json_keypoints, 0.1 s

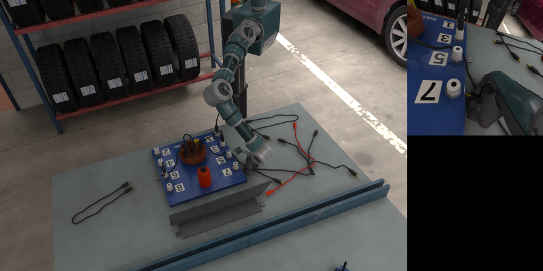R 265 -476 -23, -16 -28 -95, -52 84 -16, 5, tips 18 31 107, 19 60 104, 7 43 73, -10 40 66, -21 39 59. Base. Camera 866 -1443 1283, -48 55 -68, 80 59 -9
{"arm": {"points": [284.7, -443.1, 91.1, 271.8, -487.0, -20.6, 258.7, -465.6, -24.6], "thumb": [17.7, 31.5, 107.4], "index": [19.0, 60.3, 103.6], "middle": [6.6, 43.4, 72.8], "ring": [-9.9, 40.1, 65.6], "little": [-21.2, 38.9, 59.4]}, "base": [0.0, 0.0, 0.000]}

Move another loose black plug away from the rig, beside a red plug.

{"arm": {"points": [284.8, -442.6, 84.3, 271.0, -485.2, -27.5, 260.7, -468.4, -30.8], "thumb": [18.2, 40.5, 101.9], "index": [19.0, 55.3, 104.2], "middle": [6.1, 43.4, 71.3], "ring": [-9.9, 40.1, 63.6], "little": [-21.2, 38.9, 57.3]}, "base": [0.0, 0.0, 0.001]}
